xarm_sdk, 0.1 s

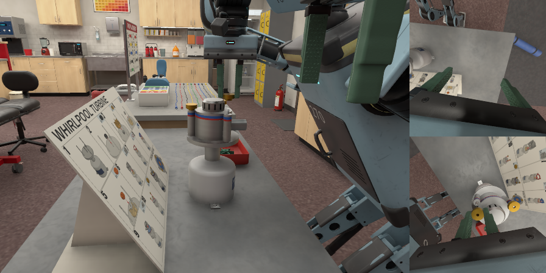R 374 83 278, -1 0 -100, 100 -9 -1, 26. L 295 418 348, 0 0 -100, 0 100 0, 110. Base. Camera 408 682 375, 3 -95 -32, -100 -4 1
right.set_servo_cartesian([374.3, 83.5, 278.1, -179.5, -0.2, 84.9])
right.set_gripper_position(200)
left.set_servo_cartesian([294.7, 417.6, 347.9, 180.0, 0.0, -179.9])
left.set_gripper_position(850)
base.move(0.0, 0.0, 0.0)

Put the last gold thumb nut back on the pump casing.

right.set_servo_cartesian([374.8, 85.2, 276.1, -179.5, -0.2, 84.8])
right.set_gripper_position(124)
left.set_servo_cartesian([294.7, 417.5, 347.9, 180.0, 0.0, -179.9])
base.move(0.0, 0.1, 0.0)
